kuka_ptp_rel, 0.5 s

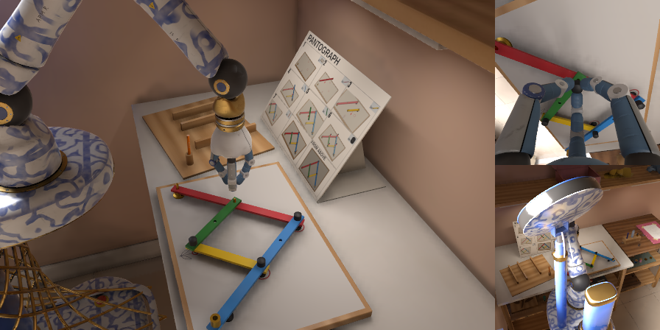R joints -4 35 -27 109 23 41 10, 485 -128 96, 0 0 -100, 69 -72 0, 12, tips 0 -14 146, 11 7 146, -14 7 146. Torso joints 532. Base. Camera 304 -838 705, 23 76 -61, 95 -30 -2

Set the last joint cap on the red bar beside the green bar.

PTP_REL {A1 2.14, A2 1.30, A3 0.59, A4 -0.59, A5 0.62, A6 -0.68, A7 -1.97}
GRIP(0.0)
SET_index({index_x 1.0, index_y -1.0, index_z 0.6})
SET_middle({middle_x 0.9, middle_y 0.1, middle_z 0.3})
